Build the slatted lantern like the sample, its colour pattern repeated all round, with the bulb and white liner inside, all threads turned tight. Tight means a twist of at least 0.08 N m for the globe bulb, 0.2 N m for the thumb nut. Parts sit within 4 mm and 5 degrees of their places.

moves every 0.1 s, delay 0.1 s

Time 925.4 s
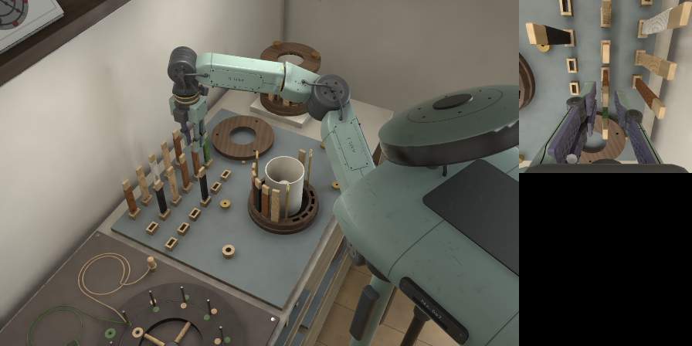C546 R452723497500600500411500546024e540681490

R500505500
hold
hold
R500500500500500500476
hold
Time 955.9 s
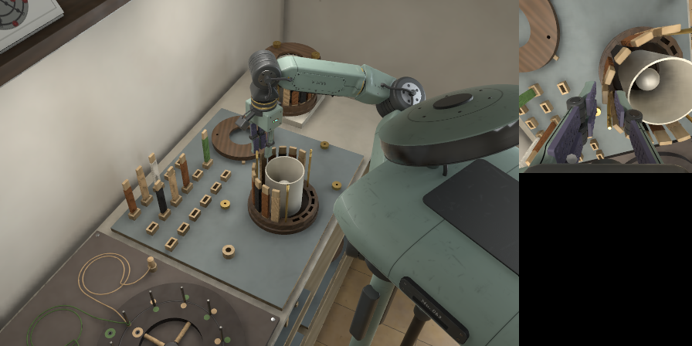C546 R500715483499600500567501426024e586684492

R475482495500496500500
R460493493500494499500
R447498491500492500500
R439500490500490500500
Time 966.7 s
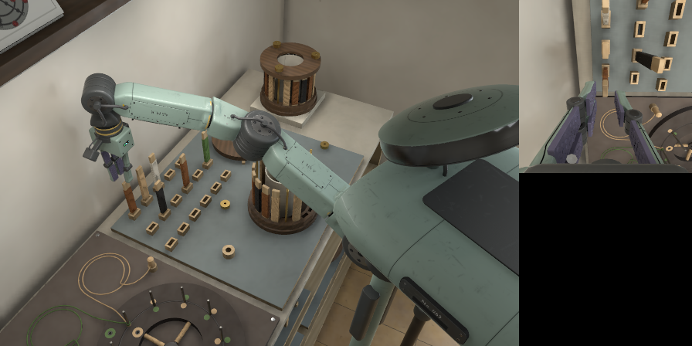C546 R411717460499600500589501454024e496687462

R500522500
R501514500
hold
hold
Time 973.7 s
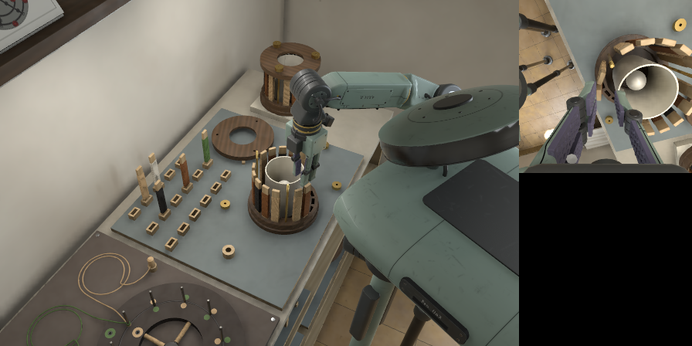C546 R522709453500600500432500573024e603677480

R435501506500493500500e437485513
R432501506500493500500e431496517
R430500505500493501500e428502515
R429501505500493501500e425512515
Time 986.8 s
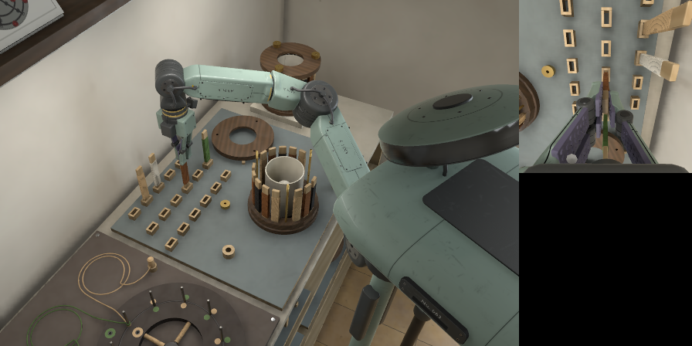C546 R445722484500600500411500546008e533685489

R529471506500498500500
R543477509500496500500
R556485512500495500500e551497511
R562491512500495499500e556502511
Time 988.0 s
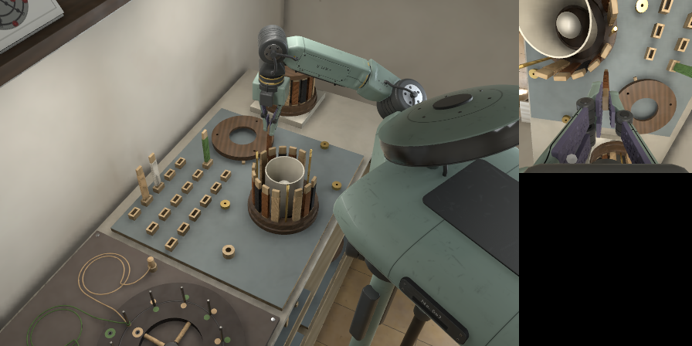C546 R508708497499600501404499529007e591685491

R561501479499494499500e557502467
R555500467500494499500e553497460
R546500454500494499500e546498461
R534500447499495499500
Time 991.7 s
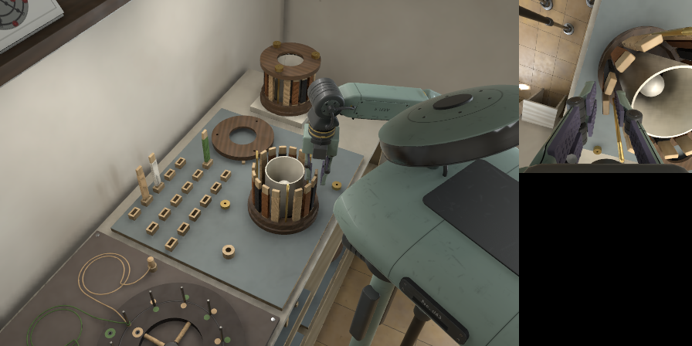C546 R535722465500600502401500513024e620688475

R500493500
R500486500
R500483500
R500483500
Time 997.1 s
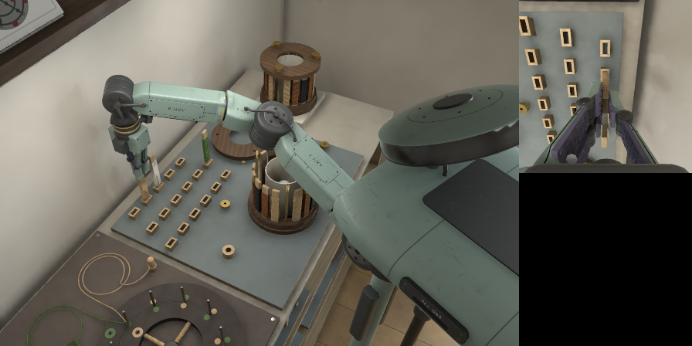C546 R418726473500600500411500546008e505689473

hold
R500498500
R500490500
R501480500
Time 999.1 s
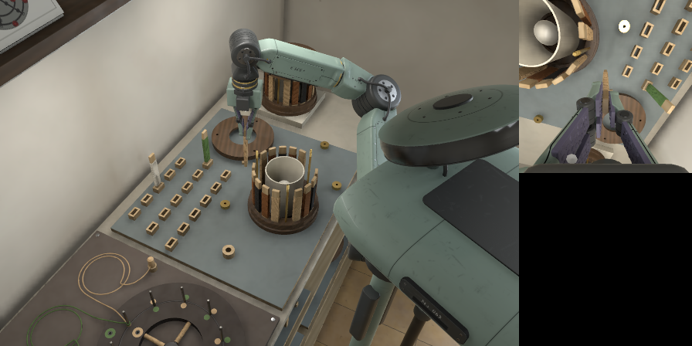C546 R492708493499600500401499510007e574685495

R566500507500491499500e563497477
R566500499499490499500e562496471
R563500486499490499500e560497466
R559500474500490499500e556498462
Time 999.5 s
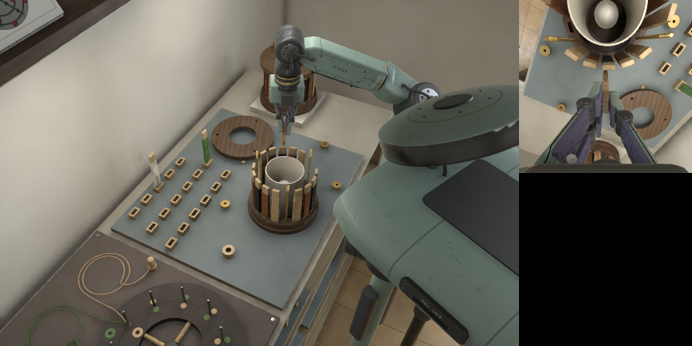C546 R518708497499600500400499497007e600685487

R549501463500491499500e549498461
R538500457499492499500
R527500458499493499500
R515500467499494500500
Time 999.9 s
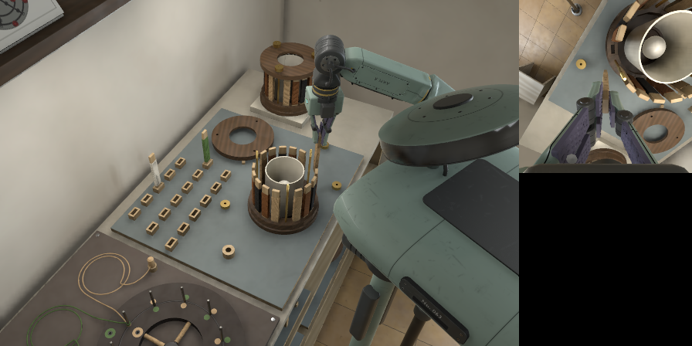C546 R539708483499600501401500485007e621685472

R497501479
R481502489e485496513
R476507494499499499500e481496517
R481512497e487499512
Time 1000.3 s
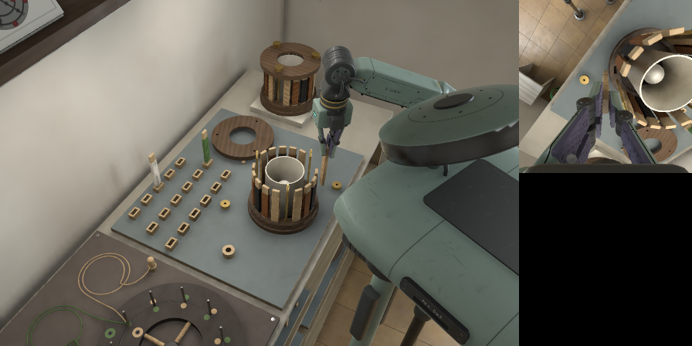C546 R539708474500600501402500479007e622685471

R490517498e499498500
R497518499e505501496
R500512500
hold
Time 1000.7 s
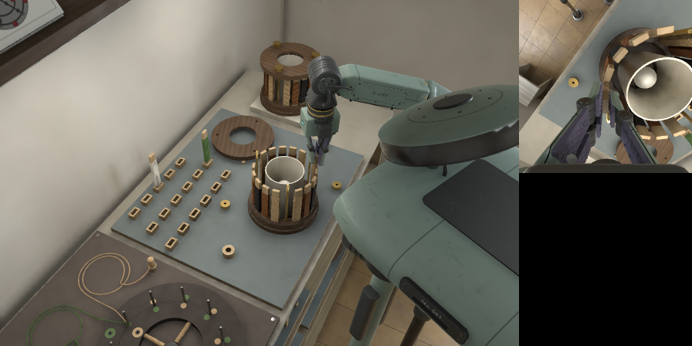C546 R534715473500600500402500479007e619684473

R500501500
hold
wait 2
R500502501
R500505501
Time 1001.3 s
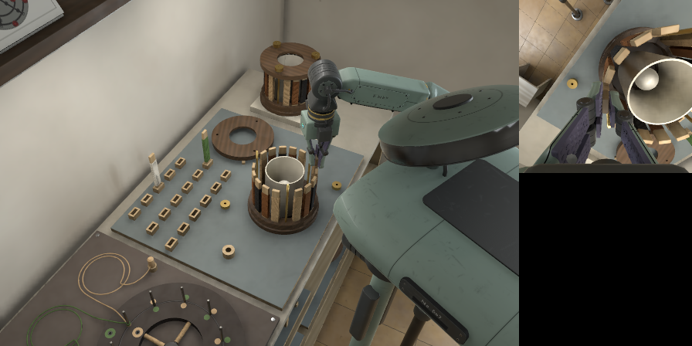C546 R534716473500600500402500479007e620685473

R500509500
R500512500
R500514500
R500510500
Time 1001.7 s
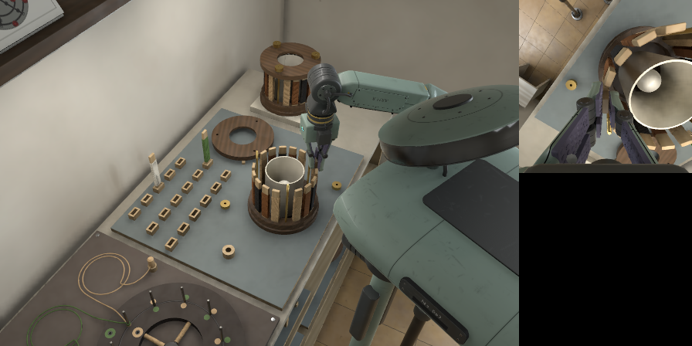C546 R534719473500600500402500478007e620686473

hold
hold
R500500500500500500517
hold
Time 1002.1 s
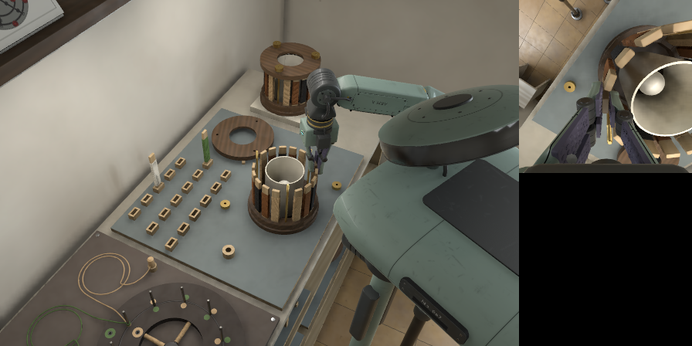C546 R534722473500600500402500479007e621687473

hold
hold
hold
hold
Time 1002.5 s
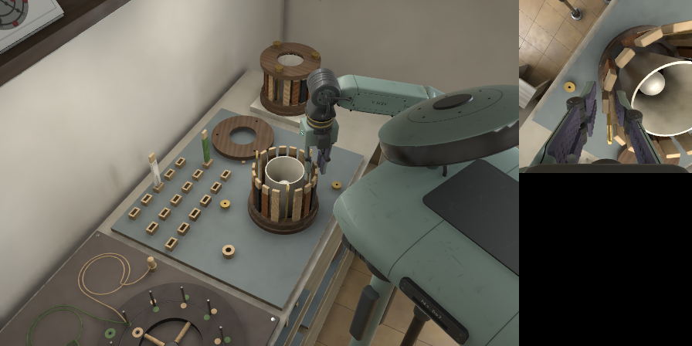C546 R534722473500600500402500478024e621687473

R500498500
R500491500
R500484500
R500481500
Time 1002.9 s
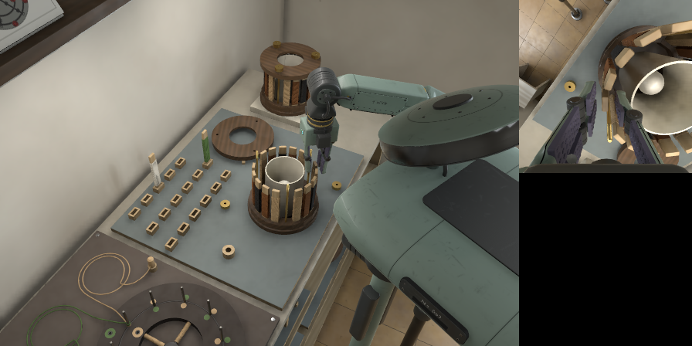C546 R534720473500600500402500479024e620686473

R500483500
R500489500
hold
hold
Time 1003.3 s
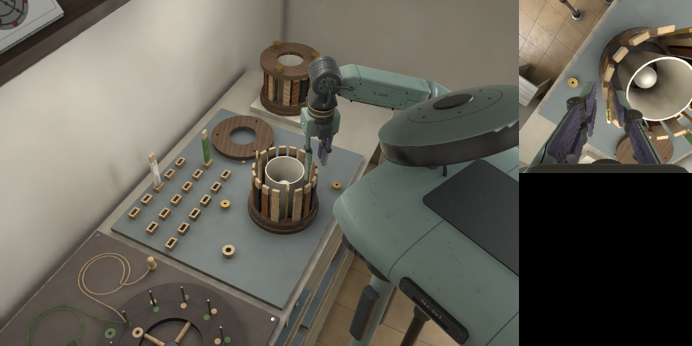C546 R534714473500600500402500479024e619683472

hold
hold
hold
R499493503500500500540e495503507
R496487507500501500540e491501509
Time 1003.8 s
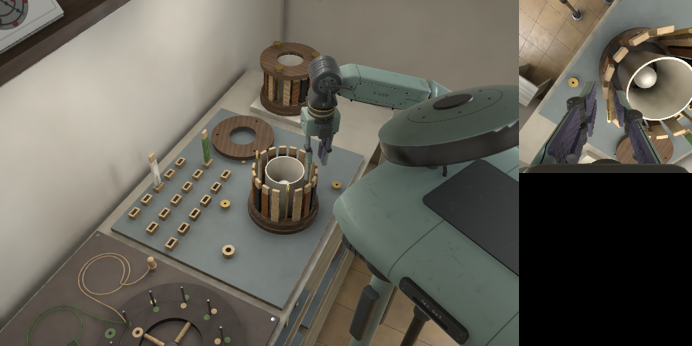C546 R534714473500600500402500478024e619683472

R490488519500502501540
R484495532500504500540
R478502546500505500540
R473508554500506500500
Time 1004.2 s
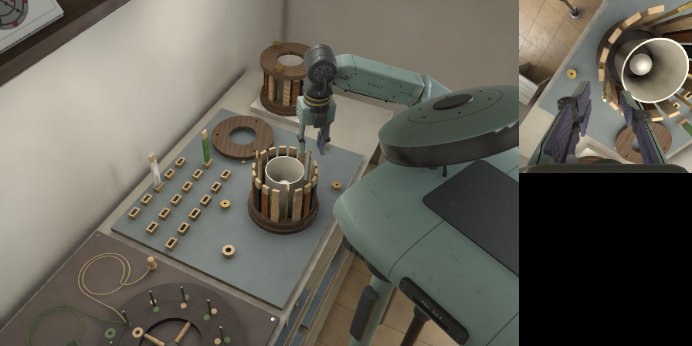C546 R531710480500600500402500481043e614683476

R471516558501506500500
R472522559501507500500
R472526557501507501500
R472529557501507501500e470514523
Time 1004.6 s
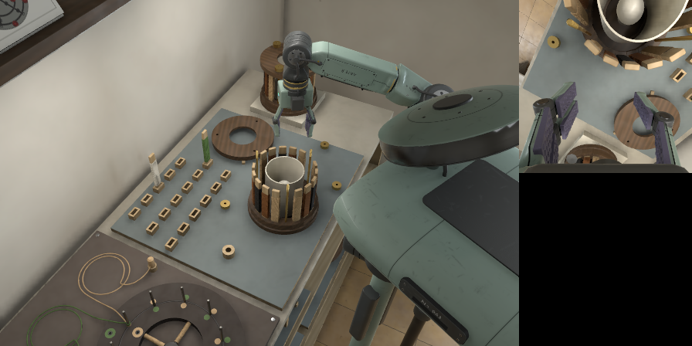C546 R519715502501600499401500490075e603683484

R473529556502506500500e468516522
R473530556502507500500
R476529549501506501500
R480529541501505501500
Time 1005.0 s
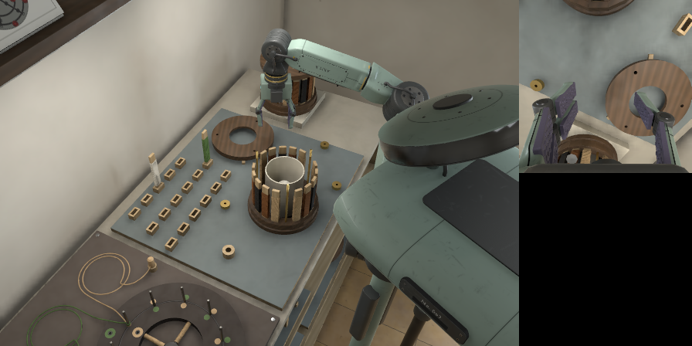C546 R508727525501600499400501499075e589689493

R487527526
R494524512
R498514504
R500506501
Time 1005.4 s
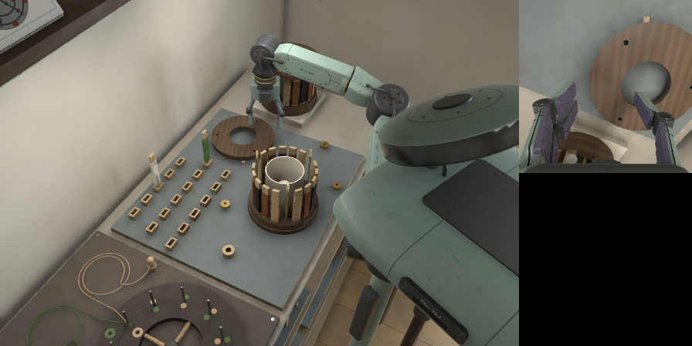C546 R502737536500600499400500504075e581694497

hold
hold
R500507500500501500500
R501515500500502500500
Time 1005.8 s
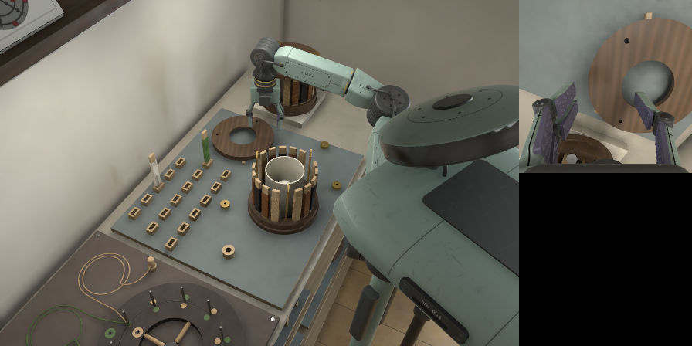C546 R502739537500600500400500504075e582695498

R501524500
R501527500
R500525500
R500519500
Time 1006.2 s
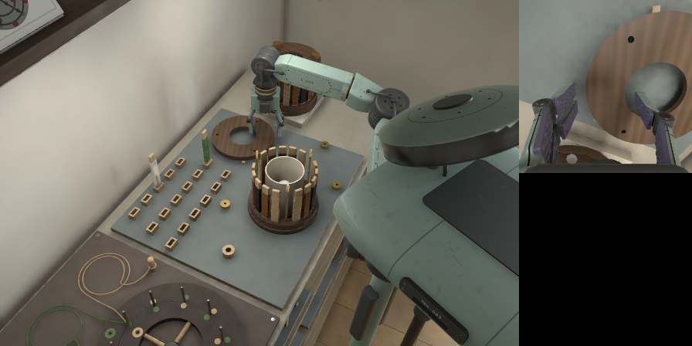C546 R502747537500600500400500505075e583699498

R500510500
hold
hold
hold
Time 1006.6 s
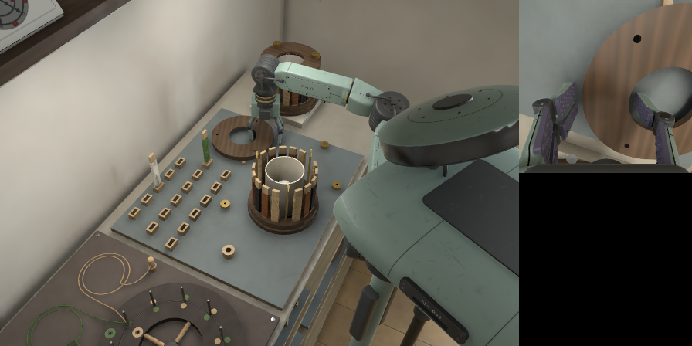C546 R502753537500600500400500505075e584701499

R500499500500500500467
hold
hold
hold
hold
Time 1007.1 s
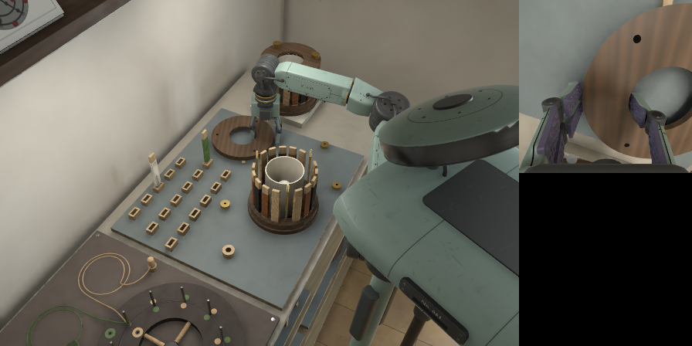C546 R502752537500600500400500505058e584701499

hold
hold
hold
hold
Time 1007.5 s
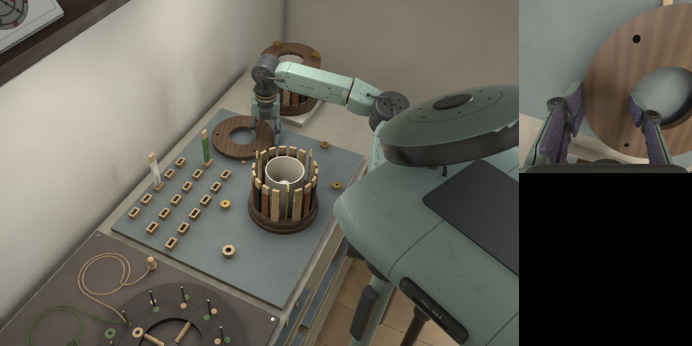C546 R502752537500600500400500505055e584701499

hold
R500495500500499500500
R500487499500498500500
R500473497500492500500
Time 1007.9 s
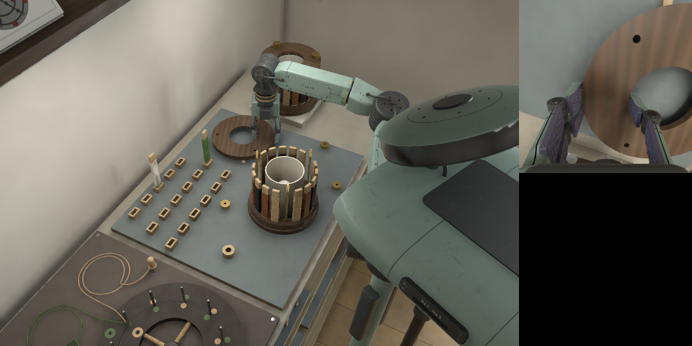C546 R502751537500600500400500505055e584701499

R501460495500482500500
R501448492501472501500
R502441490500466501500
R503439488500465500500
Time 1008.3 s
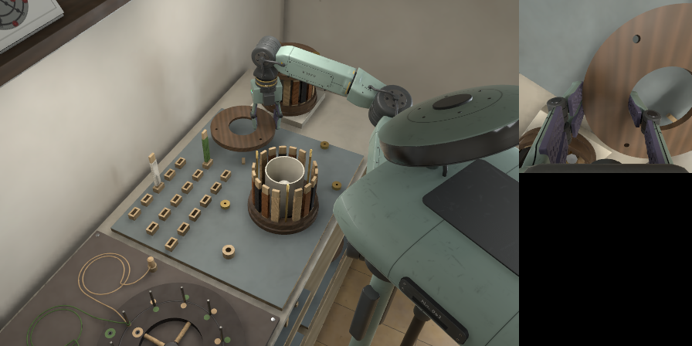C546 R503734534500600500403500476055e583695497

R503440487500465500500
R504447481500466500500
R506459473500469500500
R508473461500469500500
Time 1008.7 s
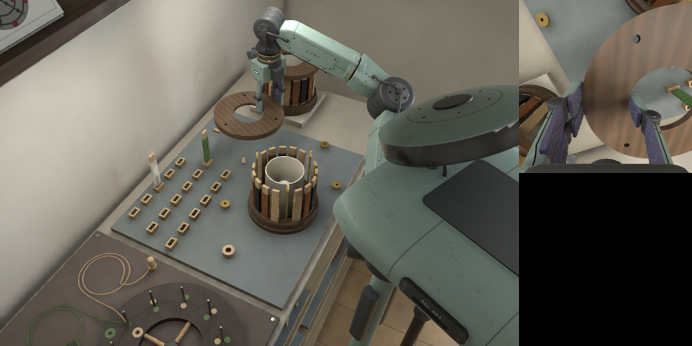C546 R504711527500600500426500432055e581686494

R510487450500468500500
R512495442499465500500e525497491
R513500440499465499500e524499492
R512501442498466499500e518504496
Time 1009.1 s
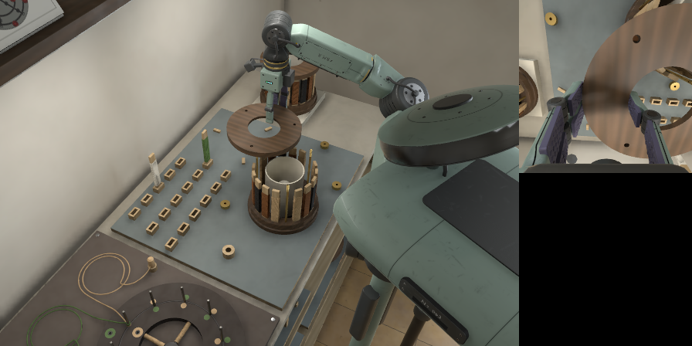C546 R509706507500600501465501406055e588683491

R510502450498471500500e513506498
R508504463498480500500e512498493
R505507475499488500500e511495492
R502507487499495500500e507497496
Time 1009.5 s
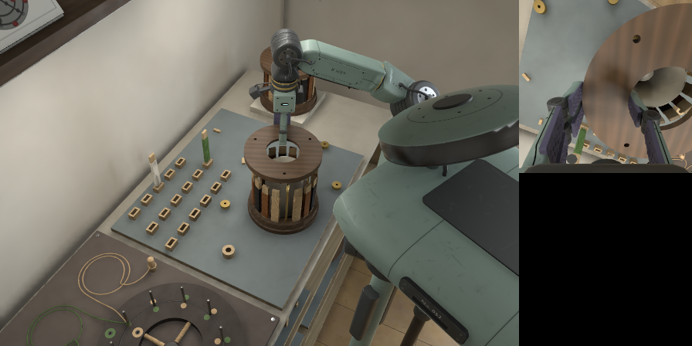C546 R513707488500600501501501400055e595684488

R501505495
hold
hold
R500500500499500500500
hold
